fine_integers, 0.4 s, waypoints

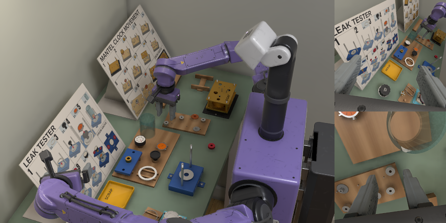R 446 -406 63, 0 0 -100, 98 -21 0, 43. L 563 193 343, 19 -85 -50, -94 -31 16, 94. Base. Camera 51 1129 1461, 19 -73 -66, -97 -24 0
44649,-40596,6312,-24444,-19729,-13,4326,56277,19346,34295,18732,-12320,9354,9400,0,0,0

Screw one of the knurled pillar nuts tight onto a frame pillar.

44679,-40695,2433,-24526,-19618,-6,3403,56270,19334,34303,18732,-12323,9355,9400,2,0,0
